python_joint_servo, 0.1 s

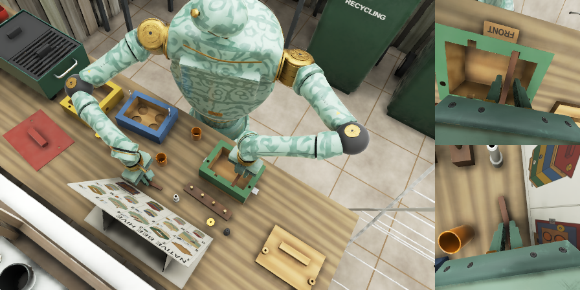R joints 70 50 -74 110 98 -88 6, 486 -184 17, 6 25 -97, 97 -25 0, 11. L joints 117 39 -118 129 -117 80 -134, 393 151 82, 0 -1 -100, 34 94 -1, 25. Torso joints 225. Base. Camera 884 99 1175, -47 -5 -88, -22 97 7
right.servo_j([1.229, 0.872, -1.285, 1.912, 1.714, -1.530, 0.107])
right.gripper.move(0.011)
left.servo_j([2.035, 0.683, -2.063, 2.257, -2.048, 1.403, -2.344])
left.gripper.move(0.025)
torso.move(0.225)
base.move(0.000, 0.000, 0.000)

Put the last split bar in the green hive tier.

right.servo_j([1.230, 0.872, -1.285, 1.911, 1.715, -1.531, 0.107])
right.gripper.move(0.000)
left.servo_j([2.056, 0.693, -2.054, 2.260, -2.026, 1.415, -2.363])
